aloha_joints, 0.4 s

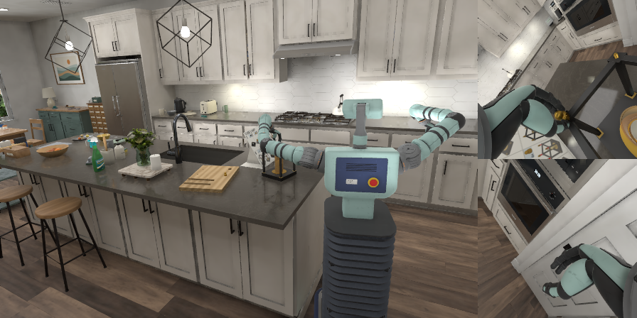R joints 126 82 -111 88 132 -132 162, 494 -459 252, 0 0 -100, -5 -100 0, 26, tips 13 19 105, 20 59 106, 6 58 105. L joints 68 77 -31 58 133 -100 -10, 566 479 203, 0 0 -100, -79 61 0, 13, tips 13 -26 104, 20 -53 105, 5 -52 105. Torso joints 254. Base. Camera -1515 196 786, 92 25 -31, 24 -97 -6
[1.178, 1.342, -0.549, 1.008, 2.317, -1.750, -0.170, 0.17, 0.013, -0.026, 0.104, 0.020, -0.053, 0.105, 0.005, -0.052, 0.105, 2.191, 1.431, -1.941, 1.539, 2.309, -2.312, 2.822, 0.33, 0.013, 0.019, 0.105, 0.020, 0.059, 0.106, 0.006, 0.058, 0.105, 0.254, 0.000, 0.000, 0.000]

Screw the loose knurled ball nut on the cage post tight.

[1.195, 1.324, -0.547, 0.969, 2.339, -1.792, -0.209, 0.24, 0.013, -0.024, 0.105, 0.020, -0.057, 0.105, 0.005, -0.056, 0.105, 2.191, 1.432, -1.941, 1.539, 2.309, -2.312, 2.822, 0.33, 0.012, 0.019, 0.104, 0.020, 0.059, 0.106, 0.006, 0.059, 0.105, 0.254, 0.000, 0.000, 0.000]
